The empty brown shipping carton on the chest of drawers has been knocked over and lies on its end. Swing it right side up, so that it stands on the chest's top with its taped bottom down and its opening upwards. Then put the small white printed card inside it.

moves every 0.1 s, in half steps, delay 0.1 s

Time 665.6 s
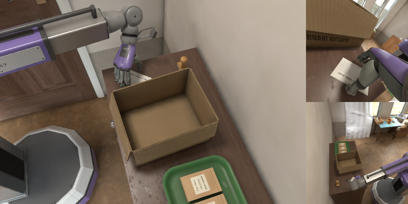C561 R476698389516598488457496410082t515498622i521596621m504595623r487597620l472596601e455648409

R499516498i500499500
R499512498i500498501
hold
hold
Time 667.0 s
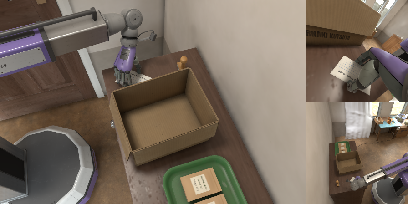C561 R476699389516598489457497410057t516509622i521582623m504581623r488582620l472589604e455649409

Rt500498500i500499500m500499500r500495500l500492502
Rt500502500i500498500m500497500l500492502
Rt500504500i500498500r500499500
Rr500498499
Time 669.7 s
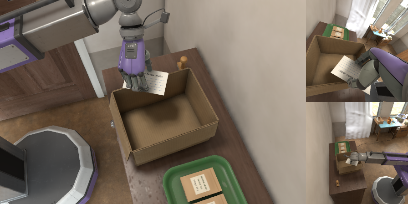C561 R494651349521597508482512402053t516511623i521578623m504582623r487581619l472578607e460605369

R532566416
R528584431502498499500
R521600450
R515606464
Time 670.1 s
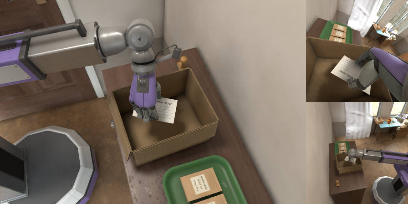C561 R500667335521597510483514402053t516511623i521578623m504582623r487581619l472578607e465618355

R508606479
R505598488
R500584494
R497568497
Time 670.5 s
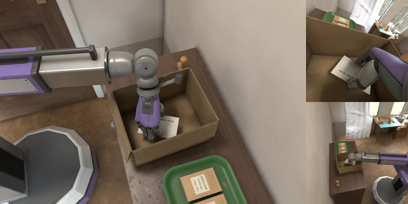C561 R501688332521597510483514402053t516511623i521578623m504582623r487581619l472578607e467635353

R496548499
R496534499
R498518499
hold
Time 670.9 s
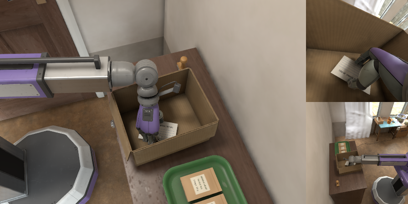C561 R501696331521597510483513402053t516511623i521578623m504582623r487581619l472578607e466642353

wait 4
R498498501
hold
hold
hold
Rt499502499i500501500m500497500r500499500l500501500
Rt499498500i500506500m500502500r500504500l500506499
Rt499494500i500511500m500507500r500508500l501509498
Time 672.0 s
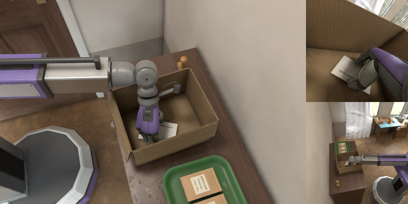C561 R501696332521597510483513402053t516511622i521578623m504582623r487581619l472578607e466642353

Rt499493500i500511500m500509500r500510500l501508498
Ri500508499m500507500l500508497
hold
hold
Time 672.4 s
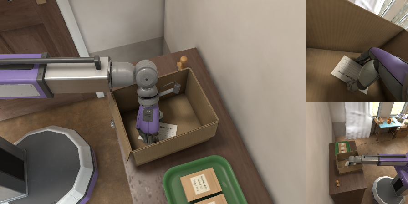C561 R501696332521597510483513402070t515505622i521589623m504590623r487590620l473588605e466642353

hold
R500488500
R500468500
R498444501
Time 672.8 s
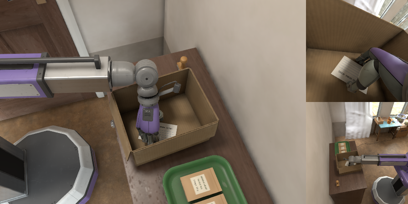C561 R501694332521597510483513402071t515504622i521591622m504591623r487591619l472591603e466642353

R498422499
R498408499
R499398498
R499394498
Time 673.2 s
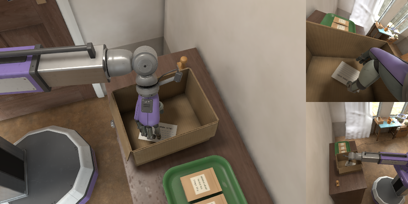C561 R501675332521597510483514402071t515504622i521591622m504591623r487591619l472591603e466625353

R499392498
R498394499
R498394501
R498406501
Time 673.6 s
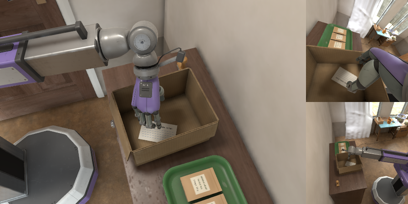C561 R501654332521597510483514402071t515504622i521591622m504591623r487591619l472591603e467607353

R499420498
R499446498
R499474498
hold
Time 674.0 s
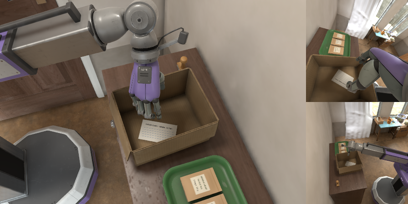C561 R501642332521597510483514402071t515504622i521591622m504591623r487591619l472591603e467597353

hold
hold
hold
hold
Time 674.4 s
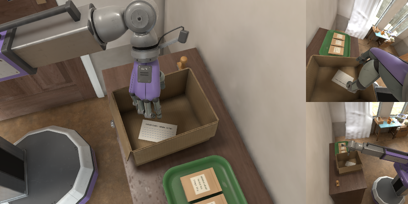C561 R501642332521597510483513402071t515504622i521591622m504591623r487591619l472591603e467597353

hold
hold
hold
hold
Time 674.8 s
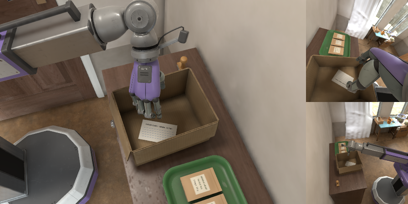C561 R501642332521597510483513402071t515504622i521591622m504591623r487591619l472591603e467597353

done
